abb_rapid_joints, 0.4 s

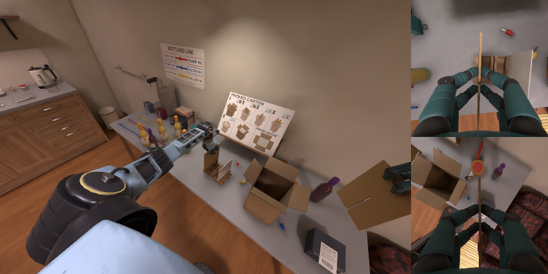R joints 74 41 -48 85 -108 104 -85, 577 -232 509, 22 14 -97, 50 -87 -1, 0, tips 19 -6 130, 19 6 130, -19 6 130, -19 -6 130. L joints 39 31 -26 52 -138 67 -98, 613 382 195, 30 -3 -95, -11 -99 0, 0, tips 19 8 132, 19 -8 131, -19 -9 131, -19 7 131. Torso joints 919. Base. Head 38 42. Camera 121 52 846, 58 46 -67, 61 -79 0
T_ROB_R: MoveAbsJ [73.9,40.6,-48.5,85.1,-107.9,103.6,-84.7], vmax, fine, tool0;
T_ROB_R: g_MoveTo 0.0;
T_ROB_R: Set_thumb [18.6,-5.7,130.2];
T_ROB_R: Set_index [18.6,6.5,130.4];
T_ROB_R: Set_middle [-18.6,6.5,130.3];
T_ROB_R: Set_ring [-18.6,-5.7,130.1];
T_ROB_L: MoveAbsJ [39.3,31.1,-26.4,52.4,-137.7,66.7,-97.8], vmax, fine, tool0;
T_ROB_L: g_MoveTo 0.0;
T_ROB_L: Set_thumb [18.6,7.8,131.7];
T_ROB_L: Set_index [18.6,-8.2,131.3];
T_ROB_L: Set_middle [-18.6,-9.5,130.9];
T_ROB_L: Set_ring [-18.6,7.0,131.0];
Set_torso [919.2];
Set_base [0.0,0.0,0.0];
Set_head [37.9,42.0];

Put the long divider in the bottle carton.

T_ROB_R: MoveAbsJ [73.9,40.7,-48.4,85.2,-107.9,103.6,-84.7], vmax, fine, tool0;
T_ROB_R: Set_thumb [18.6,16.4,117.1];
T_ROB_R: Set_index [18.6,-30.4,100.4];
T_ROB_R: Set_middle [-18.6,-29.4,100.4];
T_ROB_R: Set_ring [-18.6,28.3,103.1];
T_ROB_L: MoveAbsJ [39.2,31.9,-26.3,54.2,-137.5,68.0,-97.1], vmax, fine, tool0;
T_ROB_L: Set_thumb [18.6,-21.6,112.4];
T_ROB_L: Set_index [18.6,28.5,102.7];
T_ROB_L: Set_middle [-18.6,29.7,101.7];
T_ROB_L: Set_ring [-18.6,-28.1,103.1];
Set_base [0.2,0.2,0.0];
